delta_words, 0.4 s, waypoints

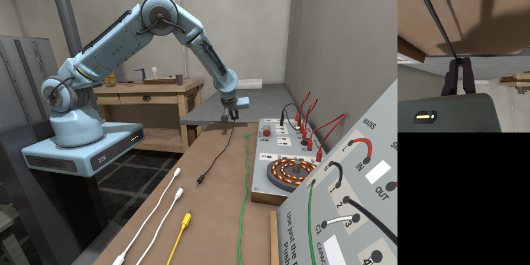R 140 256 850, 23 88 42, -96 14 24, 11. Base. Camera 304, -2 35 94, 100 7 0

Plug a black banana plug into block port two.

R right 28 up 13 near 29 tipnear 17 ccw 12 tipright 15 close 11 B500500500
